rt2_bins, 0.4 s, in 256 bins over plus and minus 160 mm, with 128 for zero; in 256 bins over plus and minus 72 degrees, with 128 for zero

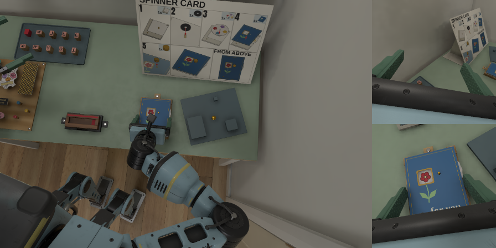R 428 -176 32, 65 18 -74, 27 -96 1, 107. L 463 235 274, 85 -50 -18, -53 -80 -28, 110. Base. Camera 274 -364 946, 20 8 -98, 36 -93 0

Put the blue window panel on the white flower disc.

0 128 128 129 128 128 128 0 128 128 128 128 128 128 0 128 128 128
